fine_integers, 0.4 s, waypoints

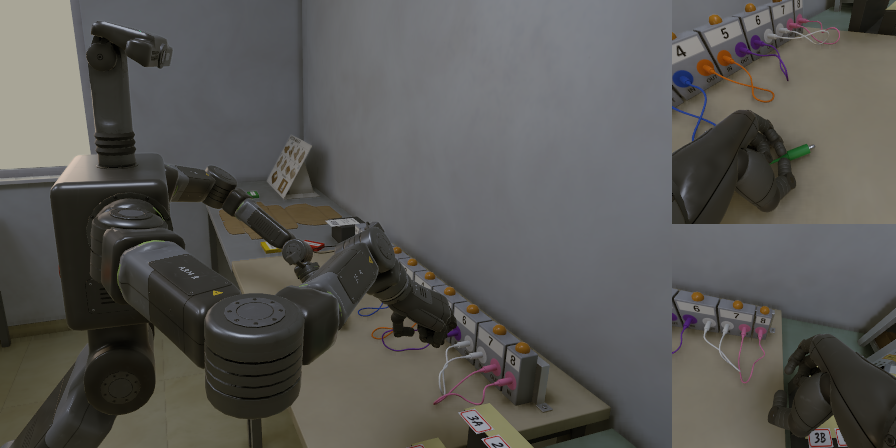R 471 -269 193, 11 30 -95, 94 -34 0, 12, tips 18 27 106, 17 66 108, 6 43 74, -10 40 66, -22 39 59. L 431 143 -6, -25 -40 -88, -85 53 0, 0, tips 18 -38 104, 19 -55 106, 6 -43 67, -10 -40 60, -21 -40 54. Base. Camera 69 -983 652, 31 90 -30, 95 -32 1
47127,-26943,19253,-23980,-16805,-3880,1234,1775,2745,10644,1748,6637,10772,603,4321,7404,-1003,4029,6567,-2154,3931,5927,43121,14254,-550,13114,-23570,3235,0,1832,-3762,10426,1942,-5508,10588,621,-4325,6705,-952,-4006,5954,-2112,-4004,5389,0,0,0

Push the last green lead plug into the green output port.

47176,-26934,19238,-23974,-16800,-3884,1212,1773,2766,10633,1694,6582,10814,576,4319,7358,-1002,3999,6520,-2099,3927,5848,44739,15983,2342,15127,-22565,3578,51,1791,-3986,10398,1935,-5194,10570,622,-4427,6358,-1001,-4194,5676,-2115,-4110,5157,22,0,-1
